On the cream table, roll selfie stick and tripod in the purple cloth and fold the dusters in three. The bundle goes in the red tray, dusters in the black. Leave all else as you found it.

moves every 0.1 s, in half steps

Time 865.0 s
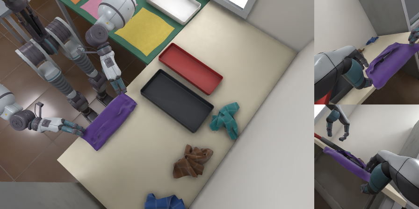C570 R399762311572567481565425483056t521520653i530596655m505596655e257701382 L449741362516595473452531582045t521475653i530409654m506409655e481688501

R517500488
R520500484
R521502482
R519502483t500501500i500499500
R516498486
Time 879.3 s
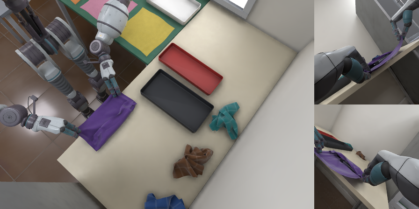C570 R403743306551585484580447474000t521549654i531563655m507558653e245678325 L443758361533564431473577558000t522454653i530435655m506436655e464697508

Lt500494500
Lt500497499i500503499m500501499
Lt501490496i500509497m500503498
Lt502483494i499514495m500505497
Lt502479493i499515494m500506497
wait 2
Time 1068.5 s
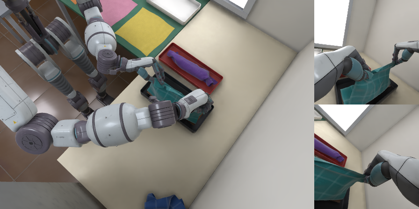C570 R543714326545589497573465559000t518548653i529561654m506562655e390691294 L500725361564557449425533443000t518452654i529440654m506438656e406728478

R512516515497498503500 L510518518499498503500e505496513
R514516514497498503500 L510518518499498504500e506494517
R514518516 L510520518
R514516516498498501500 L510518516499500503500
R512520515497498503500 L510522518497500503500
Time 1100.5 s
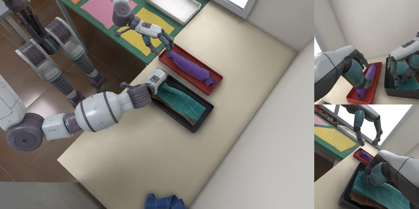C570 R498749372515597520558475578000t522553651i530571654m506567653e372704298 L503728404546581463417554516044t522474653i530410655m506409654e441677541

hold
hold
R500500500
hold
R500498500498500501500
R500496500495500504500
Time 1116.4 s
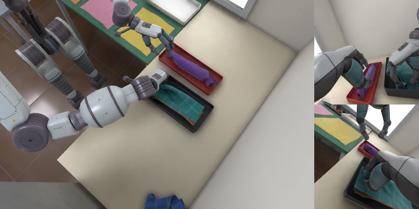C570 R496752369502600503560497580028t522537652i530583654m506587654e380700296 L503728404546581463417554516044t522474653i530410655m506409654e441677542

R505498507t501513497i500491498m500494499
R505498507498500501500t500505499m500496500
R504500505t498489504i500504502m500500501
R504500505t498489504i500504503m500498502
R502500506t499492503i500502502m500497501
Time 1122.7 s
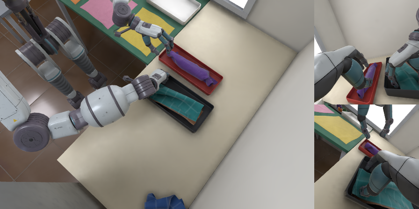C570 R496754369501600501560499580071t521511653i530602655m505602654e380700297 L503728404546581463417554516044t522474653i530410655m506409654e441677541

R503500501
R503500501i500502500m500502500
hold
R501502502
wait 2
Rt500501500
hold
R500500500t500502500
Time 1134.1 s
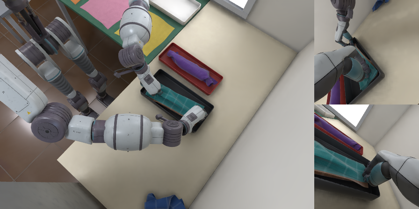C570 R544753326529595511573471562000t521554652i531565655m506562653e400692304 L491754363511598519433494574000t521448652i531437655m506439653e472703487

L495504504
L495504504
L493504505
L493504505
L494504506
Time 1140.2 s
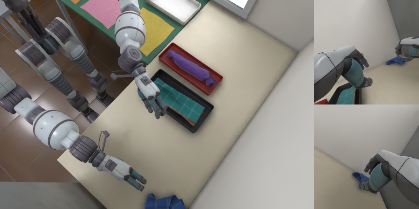C570 R476736255556574462561433459040t521528653i530588655m506588655e332730343 L493726325525576440442562554043t521474653i530410655m506410655e457712487

R473504465496518495500 L502498482496504499500
R481504475497512497500 L500500487496504499500t500501500
R492502488 L500500494
R496500495500504500500
hold
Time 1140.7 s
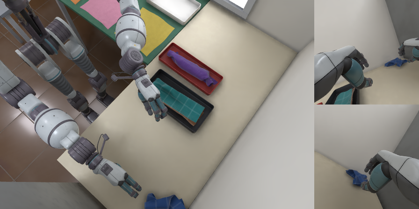C570 R471737249554572456555430454040t521528653i530588655m506588655e335731350 L493726322523574437444563554045t521475653i530410655m506409655e457713485

hold
hold
R509502497500502500500 L501502504
R520504495500506500500 L501502508
R536508494500510500500 L502504516
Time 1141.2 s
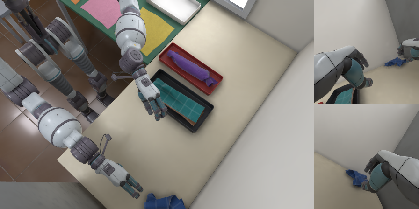C570 R473737248553572455554430453040t521528653i530588655m506588655e339731352 L493726322523574437444563554045t521475653i530410655m506409655e457713486

R545510495501512502500m500499500 L501504521
R549510493501514502500e588494539 L502504525
R550508491501516502500t500501500i500499500e587490535 L500504523
R547510490501516502500e586488533 L500504523
R548510492501514502500e586484533 L499504522
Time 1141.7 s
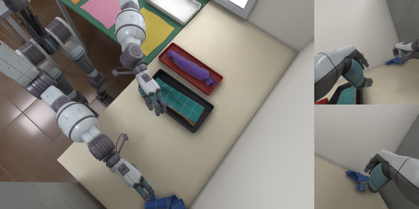C570 R484740246547573450549432446039t521529653i530587655m506587655e359730361 L493727328523574437444563554045t521475653i530410655m506409655e455711491

R548510492501514502500e589480534 L500504523
R550506491501516502500m500499500e590474534 L502502523
R550510491501516502500e593470535 L502504523
R550510491500516500500e595464534 L501504521
R548510492501516502500e597458536 L499504522
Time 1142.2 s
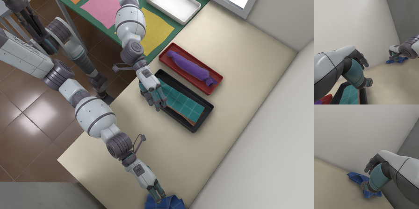C570 R496742243540574445542432440038t521529653i530587655m506587655e381723368 L493728334523574437444563554045t521475653i530410655m506409655e454709497

R548508492501514502500t500501500i500499500e599452533 L499502522
R541508490501512502500e582456522 L500502519
R530508489501508502500e557468505 L501504515
R516506486e526484491
R509504482500502500500e506498481
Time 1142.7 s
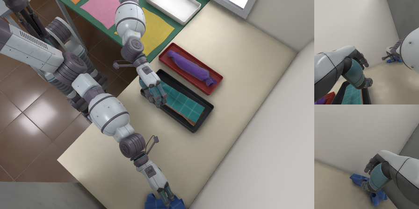C570 R505744240534574443538433436036t521530653i530586655m506587655e398715372 L494728338523574437444563553045t521475653i530410655m506409655e453708501

R502504480e495504474
R502504482e493506473
R505500483e493504473
R505504483e493504473
R502506482e492506471
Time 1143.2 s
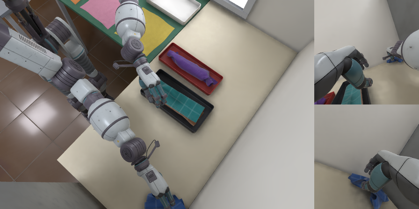C570 R506745235534574443538433436036t521530653i530586655m506586655e397716365 L493728338523574437444563554045t521475653i530410655m506409655e453708501

R504502482e492504471
R502504482e489504470
R505502483e492504471
R505504483e492504471
R503506484e492504471
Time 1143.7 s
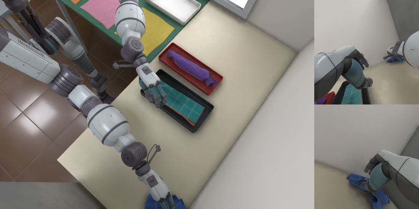C570 R507746231534575443538433436036t521530653i530586655m506586655e395717358 L493729338523574437444563554045t521475653i530410655m506409655e453708501

R504500486e490502472
R502500489e489502476
Re493502486
hold
hold
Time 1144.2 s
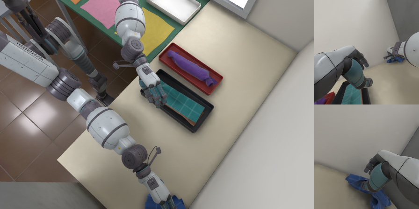C570 R508746229534574443538433436036t521530653i530586655m506586655e393717354 L493728338523574437444563554045t521475653i530410655m506409655e453708501

R500500500
hold
Re496502495
R497496499e490504491
R495494498e484508484
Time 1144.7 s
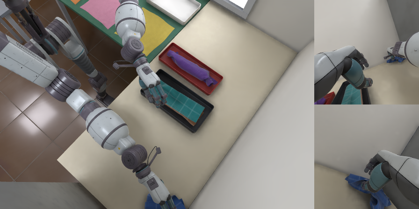C570 R508746229534574443538433436036t521530653i530586655m506586655e392717353 L493728338523574437444563554045t521475653i530410655m506409655e453708501

R496492499e481508483
R496492499e479508482
R495490498e481508481
R494492496e481508481
R493496498e479508482
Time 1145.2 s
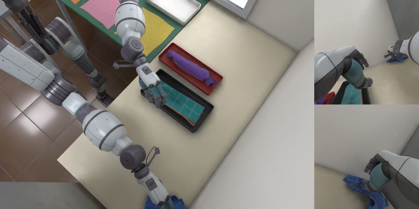C570 R506744229534574443538433436036t521530653i530586655m506586655e387719349 L493729338523574437444563554045t521475653i530410655m506409655e453708501

R492494496e478506480
R491496499e478506480
R490500497e476506481
R490500497e476506481
R492494496e478504480
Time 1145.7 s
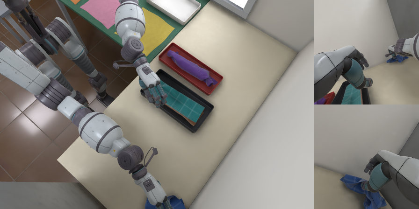C570 R504743228534574442538433436036t521530653i530586655m506586655e382721344 L493728338523574437444563554045t521475653i530410655m506409655e453708501

R490498497e478504480
R490498497e478504480
R490498495e477504478
R490498497500500500500e477504478
R489500498e476504479
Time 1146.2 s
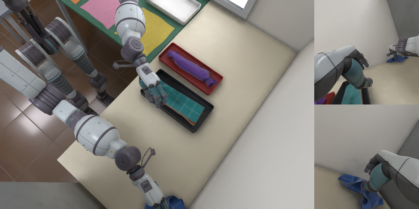C570 R501743227534574442537433436036t521530653i530586655m506586655e376722339 L493728338523574437444563554045t521475653i530410655m506409655e453708501

R489502498e476504481
R489502498e478502480
R489502498e477502478
R490500497e477500478
R488502496e477500478
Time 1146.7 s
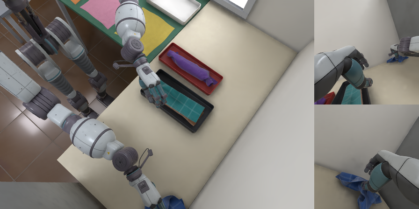C570 R499743227534574442537433436036t521530653i530586655m506586655e370723334 L493728338523574437444563554045t521475653i530410655m506409655e453708501

R490502497e477500478
R490500497e479500478
R494502500e482500479
R495500498e486498484
Re494498489
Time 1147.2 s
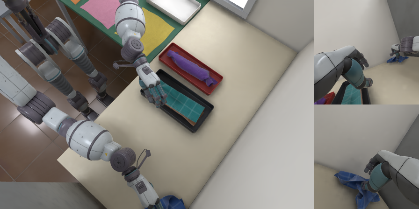C570 R497743226534574442537433436036t521530653i530586655m506586655e365722329 L493728338523574437444563554045t521475653i530410655m506409655e453708501

R500500500
hold
hold
R497498499e495498491
R495500498e488496483
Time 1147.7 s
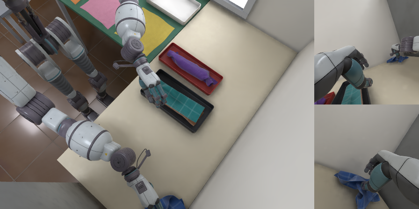C570 R497743226534574442537433436036t521530653i530586655m506586655e365722328 L493728338523574437444563554045t521475653i530410655m506409655e453708501

R492500496e481496477
R490502497e481496477
R489502498e479498478
R489498498e479496478
R489500498e479496478
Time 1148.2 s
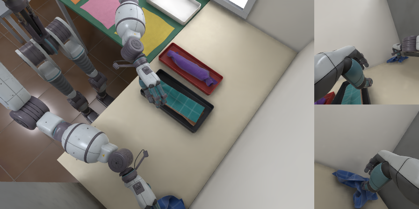C570 R494743226534574442537433436036t521530653i530586655m506586655e360721323 L493728338523574437444563554045t521475653i530410655m506409655e453708501

R490500495e481494477
R490502495e484496484
R488502496e487500492
R489500498e489502498
R489500498e491502499
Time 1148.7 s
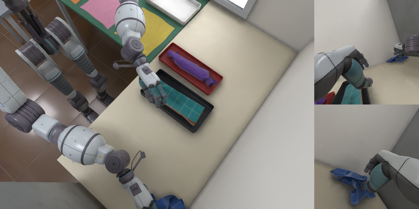C570 R491744225534574443538433436036t521530653i530586655m506586655e356721319 L493729338523574437444563554045t521475653i530410655m506409655e453708501

R490498497e493500498
R490500497e492500496
R492502496
R493500498
hold
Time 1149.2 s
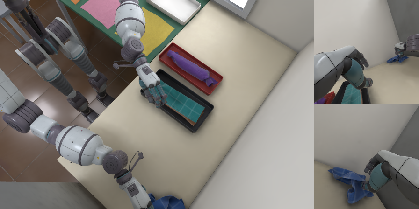C570 R489743224534574443537433436036t521530653i530586655m506586655e354721319 L493728338523574437444563554045t521475653i530410655m506409655e453708501

hold
hold
R499502498
R497502497
R494500496
R492500494
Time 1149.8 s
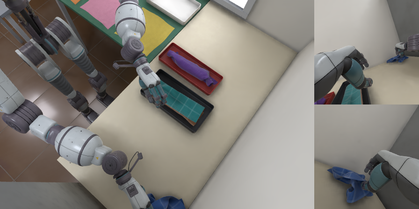C570 R488743223534574443537433436036t521530653i530586655m506586655e353721319 L493728338523574437444563554045t521475653i530410655m506409655e453708501

R492502494
R492502496
R492502496
R492502496
R494502496
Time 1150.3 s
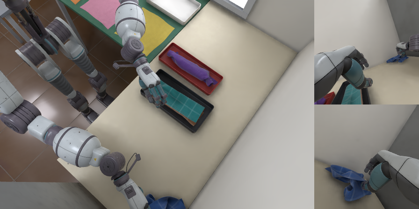C570 R486744222534574443538433436036t521530653i530586655m506586655e352721318 L493728338523574437444563554045t521475653i530410655m506409655e453708501

R497500497
hold
R497500499
hold
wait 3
R498500501
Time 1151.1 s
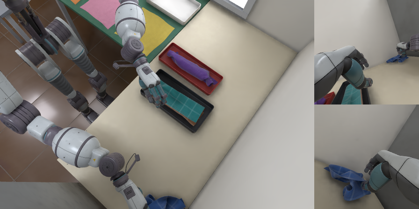C570 R486744222534574443537433436036t521530653i530586655m506586655e351721318 L493728338523574437444563554045t521475653i530410655m506409655e453708501

R494500500
R489500500
R485500499
R483500500
R483500500
